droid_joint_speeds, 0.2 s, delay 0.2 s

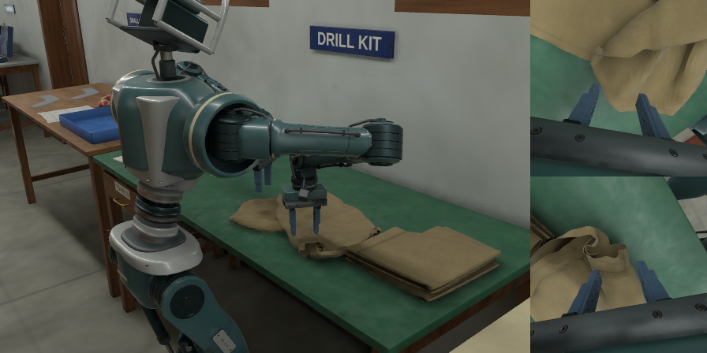R joints 87 43 -114 127 -107 72 26, 315 -145 875, -1 0 -100, -88 47 1, 51. L joints 96 41 -118 111 85 -66 6, 407 170 887, 0 0 -100, -90 -45 0, 52. Torso joints 430. Base. Camera -523 -1151 1519, 54 76 -35, 81 -59 -4

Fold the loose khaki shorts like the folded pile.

[-0.06, -0.02, 0.01, -0.04, -0.05, -0.01, 0.19, 0.54, -0.02, 0.08, 0.01, -0.02, -0.03, -0.04, 0.52, 0.53, 0.000, 0.000, 0.000, 0.00]
